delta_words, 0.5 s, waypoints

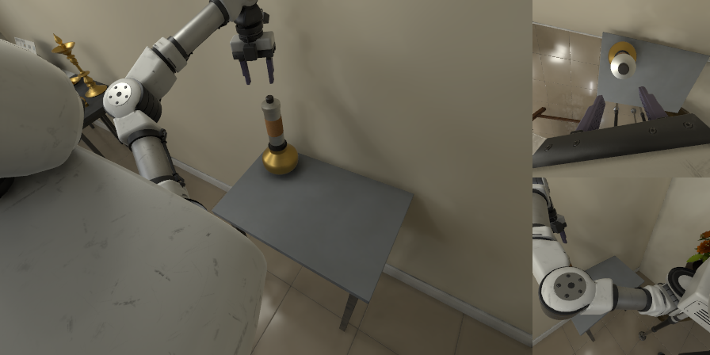R -82 387 707, 0 100 0, 98 0 -18, 60. Base. Camera 807, -12 76 64, 99 16 0

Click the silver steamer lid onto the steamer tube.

done
